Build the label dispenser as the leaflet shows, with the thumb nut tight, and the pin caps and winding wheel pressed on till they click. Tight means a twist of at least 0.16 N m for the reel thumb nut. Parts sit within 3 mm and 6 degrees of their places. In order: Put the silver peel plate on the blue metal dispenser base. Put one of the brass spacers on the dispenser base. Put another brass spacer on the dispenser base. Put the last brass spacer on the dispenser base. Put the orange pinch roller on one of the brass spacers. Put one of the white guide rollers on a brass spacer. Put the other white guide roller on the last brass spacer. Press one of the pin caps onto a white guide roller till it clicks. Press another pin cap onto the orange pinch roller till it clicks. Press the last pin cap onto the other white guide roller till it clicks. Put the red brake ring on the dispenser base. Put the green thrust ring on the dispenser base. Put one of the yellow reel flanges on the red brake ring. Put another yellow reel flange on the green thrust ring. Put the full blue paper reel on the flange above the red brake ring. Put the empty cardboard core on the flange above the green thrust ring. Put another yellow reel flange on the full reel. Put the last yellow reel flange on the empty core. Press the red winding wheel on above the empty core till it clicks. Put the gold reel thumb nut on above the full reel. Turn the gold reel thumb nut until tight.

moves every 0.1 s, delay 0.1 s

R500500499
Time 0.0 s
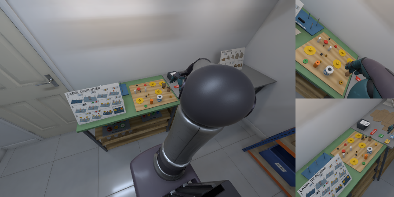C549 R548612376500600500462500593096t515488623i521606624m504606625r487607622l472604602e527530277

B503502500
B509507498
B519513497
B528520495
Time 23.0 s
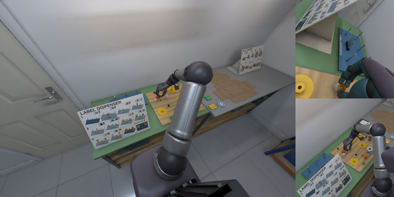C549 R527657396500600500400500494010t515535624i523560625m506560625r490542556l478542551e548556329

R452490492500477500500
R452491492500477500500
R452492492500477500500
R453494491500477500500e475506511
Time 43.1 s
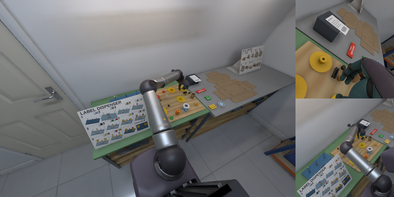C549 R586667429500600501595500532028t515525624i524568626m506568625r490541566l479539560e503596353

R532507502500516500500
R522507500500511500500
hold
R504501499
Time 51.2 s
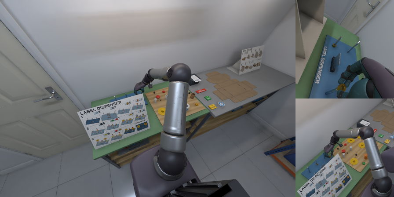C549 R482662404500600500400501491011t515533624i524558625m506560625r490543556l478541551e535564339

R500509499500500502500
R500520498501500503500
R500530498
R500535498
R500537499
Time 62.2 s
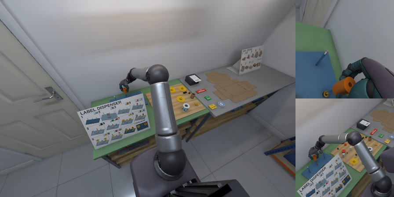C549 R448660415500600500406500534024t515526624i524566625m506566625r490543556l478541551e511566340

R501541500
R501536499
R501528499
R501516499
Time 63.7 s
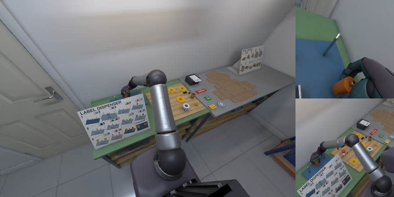C549 R448679415500600499406501534033t515522624i524570625m506570625r490543556l478541551e512576346

Rr500499504l500499503
R501497499t500497500i500504500m500504500r500498507l501498506
R501485499l500500504
R501472499t501502500i500500501m501500500r500499506l501499506
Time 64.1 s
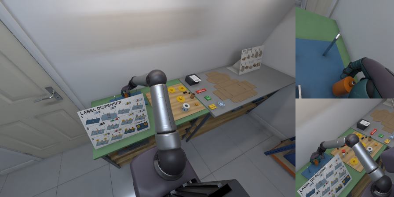C549 R448678415500600499406500534039t514520624i524574625m506574625r490541561l478540555e512576346

R503460499t501508499i500496500m500496500r500499503l501500503e496478486
R508457497t500504500r500500503l501499503e499475484
R524464495500502500500t500504499m500499500r500500501e510474484
R541476492500503500500t500508498i500496499m500497499r500500498l500500498e524476485
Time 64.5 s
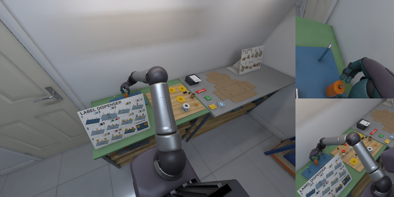C549 R450665415500600499406500534032t515524624i524571625m506571625r490540566l479539559e511569342

R556487491500504500500t500501500i500499500m500499500r500500499l500501500
R561494490500504500500t500503500i500498500m500497500r500500499l500500499
R563498489500504500500t500495502i500501501m500501501r500500502l500500501
R563500489500504500500t500496501
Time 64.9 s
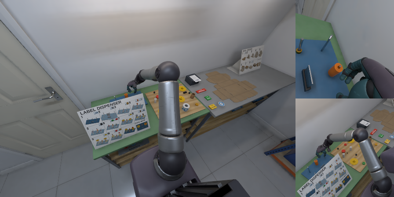C549 R468660412500600500408500539026t515528624i524569625m506569625r490540565l479539559e521560337

R563500489500505500500r500500501l500500501
R563501489500505500500
R563502489500504500500
R562503489500504500500
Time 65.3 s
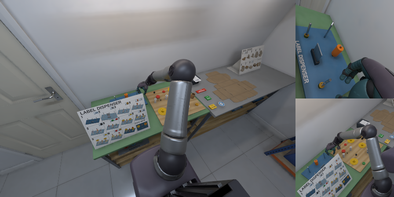C549 R490661408500600500410500544031t515524625i524570626m506570625r490540566l479539559e534556332

R562504489500504500500
R559505489500504500500
R549508491500503500500
R537508493500503500500
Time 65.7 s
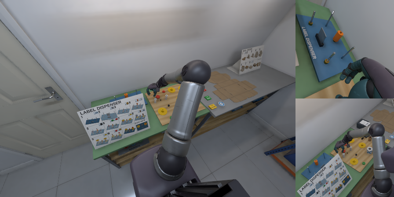C549 R512663405500600500413499548031t515524625i524570626m506570625r490540566l479539560e545554328

R521507496
hold
hold
R501499499500500499500
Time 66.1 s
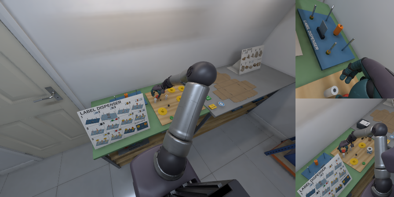C549 R519665404499600500414499550031t515524625i524570626m506570625r490540566l479539560e550555327

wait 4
R499500499
hold
hold
R499512499
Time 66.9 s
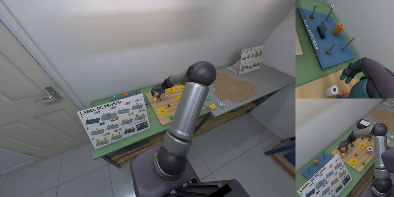C549 R519665404500600500414500550031t515524625i524570626m506570625r490540566l479539560e550555327

R499525499e503513513
R499536499
R500539499t500501500i500498500
R500534498t501506499i500496499m500498499r500500499
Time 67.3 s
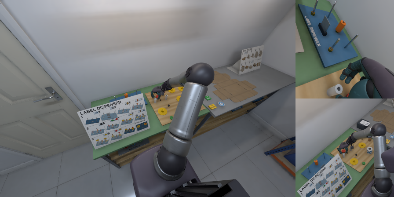C549 R519672404500600500414500550031t515524625i524570626m506570625r490540566l479539560e551559330

R500525498t500503500i500498500m500497500r499500500
R500513499t500505499i500497499r500500499
R500505499t500499500i500501500r500500501
hold
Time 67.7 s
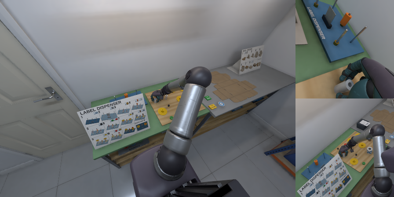C549 R519682404500600500414500550024t515528624i524567625m506568625r490540566l478539560e554565334

Rt500502500i500497500m500495500
Ri500496500
Ri500496500m500495500
Rt500503500i500496500m500495500
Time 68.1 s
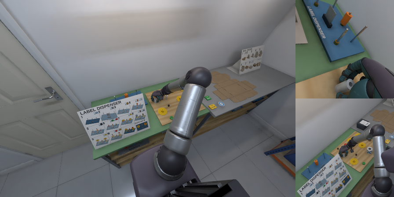C549 R519683404500600500414500550020t515529624i524564625m506564625r490540567l479539560e554565335

Ri500496501m500499500
Rt500498500i500496500
R500497499t500503499i499499499m500497498r500500499
R500486499t501509498i499498498m500494498r500500497l500500497
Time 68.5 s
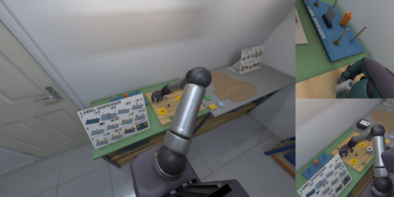C549 R519682404500600500414500550017t515529624i524561626m506562626r490540567l479539560e554565335

R499474499500499500500m500495498l501500497
R493468497500495500500t500508498i500497499r500500497
R485470495500490500500i500496499m500495498r500500497l501501498
R477477493500484500500r500500497l501501498
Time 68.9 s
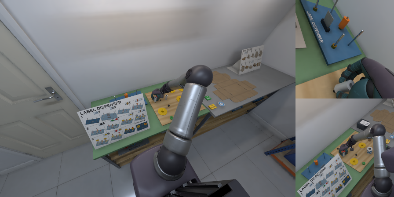C549 R518676404500600500413500549015t516531624i524561625m506561625r490540564l479539557e552561332

R472484492500481500500r500500497l500500498
R469489492500479500500r500500497l500500498
R469491492500478500500
R468492491500478500500r500501497l500501498
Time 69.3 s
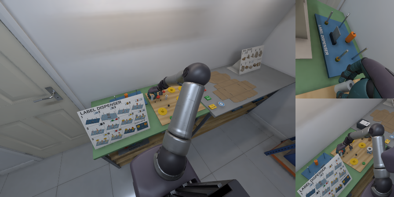C549 R509669401500600501404500529015t516531624i524561625m507561625r490540560l479540554e548559332

R469492491500478500500
R468492490499478500500
R468493491499478500500i499497499r500501499l500501499
R468493491500478500500
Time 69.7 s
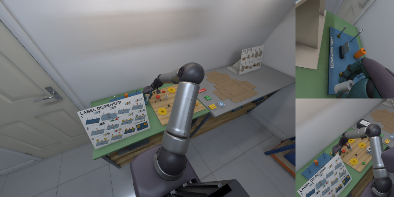C549 R498667398500600500400500502015t515531624i524561625m507561625r490541557l479541552e544560334

R469494491500478500500e481507510
R469493491500478500500r499501499l500500499
R469493491500479500500
R468494491500479500500
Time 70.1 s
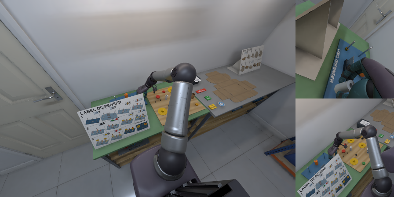C549 R487664395500600500403501475015t515531624i524561625m507561625r490542557l478542551e538563338

R468494491500478500500
R468494491500478500500
R468494491500479500500
R463493489500483500500
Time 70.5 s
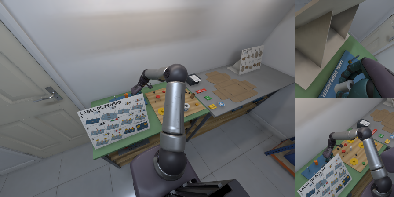C549 R475662393500600501413501451015t515531624i524561625m507561625r490542556l478542551e531566341

R455492488500487500500
R447491486
R442492484
R440492483
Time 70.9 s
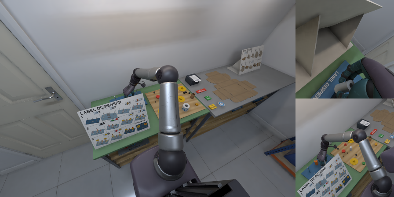C549 R460660389500600500423501436015t515531624i524561625m507561625r490542556l478542551e522568343

R441494483
R450498486500500501500
R462503490
R479503494
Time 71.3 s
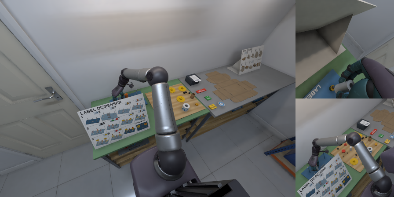C549 R440658383501600500423501436015t515531624i524561625m507561625r490542556l478542551e511570343

Rt499508498i500498500r500501500
R499500498
hold
hold
